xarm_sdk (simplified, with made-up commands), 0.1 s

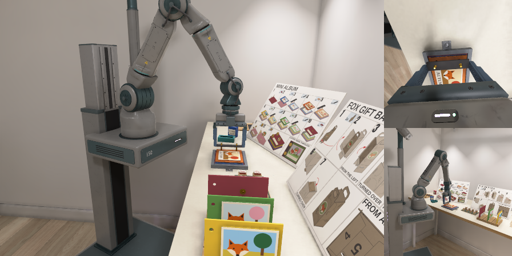R 423 122 51, 3 -8 -100, 91 41 -1, 99. Base. Camera 791 -773 370, -50 83 -26, 86 52 0
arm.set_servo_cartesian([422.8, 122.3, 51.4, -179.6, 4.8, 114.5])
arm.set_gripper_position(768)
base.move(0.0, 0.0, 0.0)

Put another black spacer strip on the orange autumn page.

arm.set_servo_cartesian([423.1, 121.9, 42.3, -179.7, 2.3, 114.5])
arm.set_gripper_position(692)
